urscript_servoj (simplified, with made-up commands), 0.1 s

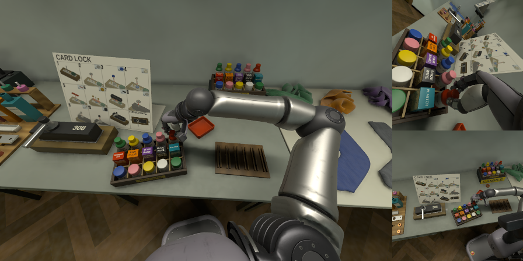R joints 103 50 91 123 -94 -60 31, 433 2 105, 0 3 -100, 68 73 2, 15, tips 13 25 104, 21 52 105, 5 53 105, -9 36 47. Torso joints 629. Base. Head -13 52. Camera 124 -18 495, 60 -13 -78, -22 -98 0
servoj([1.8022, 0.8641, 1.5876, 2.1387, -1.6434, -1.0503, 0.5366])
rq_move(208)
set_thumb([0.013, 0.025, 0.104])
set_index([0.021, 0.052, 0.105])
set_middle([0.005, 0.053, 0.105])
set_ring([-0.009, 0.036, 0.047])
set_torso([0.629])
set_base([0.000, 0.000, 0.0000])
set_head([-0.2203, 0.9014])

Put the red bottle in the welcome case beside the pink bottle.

servoj([1.8016, 0.8646, 1.5870, 2.1395, -1.6448, -1.0495, 0.5368])
rq_move(214)
set_middle([0.005, 0.054, 0.105])
set_base([0.000, 0.000, 0.0001])
